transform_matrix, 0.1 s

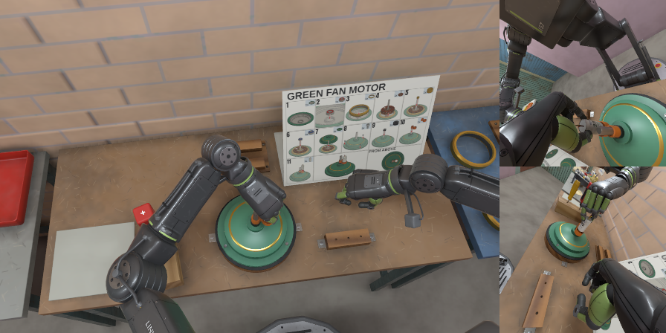R 448 -135 915, -1 0 -100, 35 94 0, 7, tips 18 31 106, 18 63 108, 7 43 74, -9 40 66, -21 39 60. L 444 89 957, 14 -25 -96, 83 55 -3, 10, tips 15 -30 124, 16 -64 126, 7 -46 63, -10 -43 56, -22 -42 51. Base. Camera 139 171 1799, 45 -6 -89, -13 -99 0
right matrix: -0.936 0.351 -0.008 0.448 0.351 0.936 -0.001 -0.135 0.007 -0.004 -1.000 0.915; gripper: 0.007; thumb: 0.018 0.031 0.106; index: 0.018 0.063 0.108; middle: 0.007 0.043 0.074; ring: -0.009 0.040 0.066; little: -0.021 0.039 0.060
left matrix: -0.536 0.833 0.135 0.444 0.795 0.552 -0.250 0.089 -0.283 -0.026 -0.959 0.957; gripper: 0.010; thumb: 0.015 -0.030 0.124; index: 0.016 -0.064 0.126; middle: 0.007 -0.046 0.063; ring: -0.010 -0.043 0.056; little: -0.022 -0.042 0.051
base: 0.000 0.000 0.000

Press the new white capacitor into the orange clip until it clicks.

right matrix: -0.936 0.351 -0.008 0.448 0.351 0.936 -0.002 -0.135 0.007 -0.005 -1.000 0.915; index: 0.018 0.064 0.108; middle: 0.007 0.043 0.073; ring: -0.010 0.040 0.065; little: -0.022 0.039 0.059
left matrix: -0.537 0.833 0.130 0.444 0.794 0.552 -0.256 0.089 -0.285 -0.034 -0.958 0.952; gripper: 0.000; thumb: 0.019 -0.060 0.112; index: 0.020 -0.034 0.113; middle: 0.007 -0.045 0.063; ring: -0.010 -0.043 0.055
